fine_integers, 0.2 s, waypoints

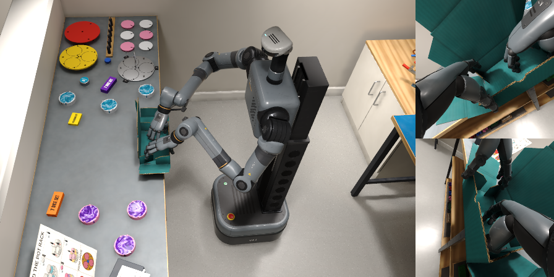R 540 -50 869, 1 -1 -100, 59 81 0, 56, tips 17 11 124, 27 83 125, 6 84 124, -16 83 121. L 527 86 914, 1 0 -100, -100 2 -1, 96, tips 22 -9 126, 32 -129 107, 6 -130 109, -20 -129 105. Base. Camera 523 1169 2408, -11 -61 -79, -99 11 5
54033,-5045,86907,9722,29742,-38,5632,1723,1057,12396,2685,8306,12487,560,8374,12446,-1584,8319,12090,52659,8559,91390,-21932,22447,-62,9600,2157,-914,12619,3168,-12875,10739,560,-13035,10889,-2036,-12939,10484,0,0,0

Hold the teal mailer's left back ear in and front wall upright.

54013,-5125,85711,9786,29795,-32,5967,1873,786,12413,2679,8397,12495,560,8351,12490,-1618,8292,12092,52716,8587,90140,-22418,22946,1082,8749,2225,-1170,12647,3151,-12880,10733,560,-11432,11702,-2080,-12938,10479,-4,0,-4
